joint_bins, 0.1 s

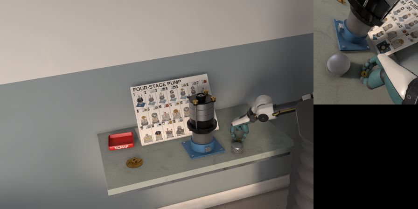R joints -14 31 83 21 -34 18, 349 -463 16, 0 0 -100, 97 -25 0, 14, tips 15 31 124, 24 61 125, 6 60 125, -10 43 56, -22 42 51. Torso joints 446. Base. Camera 259 943 880, 30 -85 -43, -95 -29 -9

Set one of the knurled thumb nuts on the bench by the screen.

128 128 128 128 128 128 0 127 122 130 128 131 130 128 131 130 128 128 128 128 128 128 128 128 128 128
